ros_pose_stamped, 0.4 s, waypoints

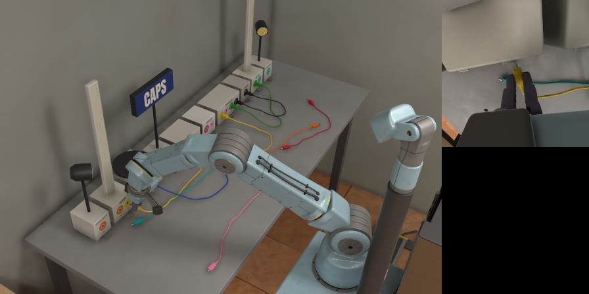R 697 172 50, 25 1 -97, 3 -100 0, 12. Base. Camera -172 1022 1286, 42 -65 -64, -84 -55 1
pose: {position: {x: 0.6969, y: 0.1718, z: 0.0498}, orientation: {x: -0.992, y: -0.014, z: -0.124, w: 0.003}}
gripper: {position: 0.0115}
base: {forward: 0.0000, left: 0.0000, turn_left: 0.000}

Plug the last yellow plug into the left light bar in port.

pose: {position: {x: 0.7024, y: 0.1724, z: 0.0490}, orientation: {x: -0.991, y: -0.011, z: -0.133, w: 0.002}}
gripper: {position: 0.0000}
base: {forward: 0.0000, left: -0.0002, turn_left: 0.000}
